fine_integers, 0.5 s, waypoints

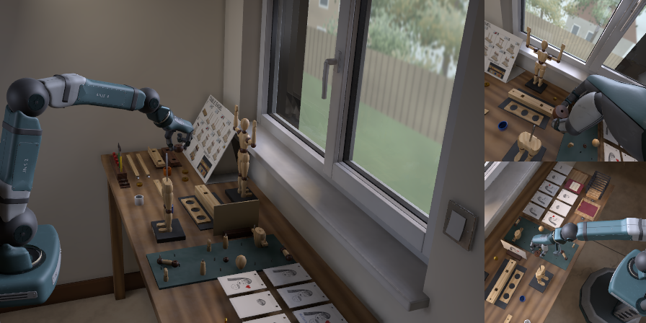R 527 321 338, -3 34 -94, 99 13 1, 16, tips 15 24 124, 15 67 125, 7 45 63. Base. Camera 342 -1376 1004, 21 90 -39, 98 -21 4
52710,32055,33772,-18888,-21614,-3471,1641,1521,2436,12439,1509,6679,12540,678,4474,6300,0,0,0

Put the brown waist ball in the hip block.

49028,35129,33211,-17980,-22238,-3316,129,1609,3471,12236,1688,5760,12287,680,4480,6298,0,1,0
